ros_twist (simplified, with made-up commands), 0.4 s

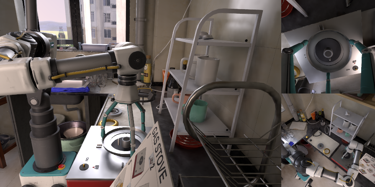R 505 -449 105, 0 0 -100, -73 -68 0, 162, tips 0 -85 200, 77 45 200, -76 45 200. Base. Camera 511 -1002 465, 6 94 -32, 100 -6 3

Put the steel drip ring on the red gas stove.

twist: {linear: {x: 0.001, y: 0.006, z: -0.022}, angular: {x: 0.02, y: -0.02, z: 0.00}}
gripper: {position: 0.147}
thumb: {thumb_x: 0.000, thumb_y: 0.000, thumb_z: 0.000}
index: {index_x: 0.000, index_y: 0.000, index_z: 0.000}
middle: {middle_x: 0.000, middle_y: 0.000, middle_z: 0.000}
cmd_vel: {linear: {x: 0.000, y: 0.000}, angular: {z: 0.000}}
